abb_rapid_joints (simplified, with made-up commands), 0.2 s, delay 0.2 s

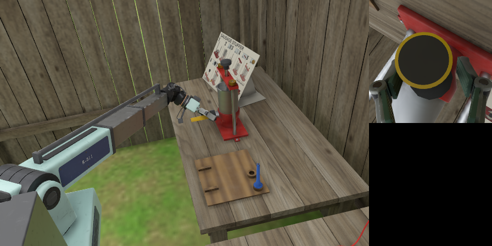R joints 32 76 195 195 -56 -78 56, 662 -605 65, -38 -72 -58, 84 1 -55, 68. Torso joints 656. Base. Camera -569 -367 936, 82 -7 -57, -17 -98 -13
MoveAbsJ [32.2,76.2,194.7,194.7,-56.1,-78.2,56.2], v10, fine, tool0;
g_MoveTo 68.1;
Set_torso [656.4];
Set_base [0.0,0.0,0.0];

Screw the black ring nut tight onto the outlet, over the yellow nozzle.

MoveAbsJ [29.9,71.1,236.3,236.3,-79.2,-100.7,27.3], v1000, fine, tool0;
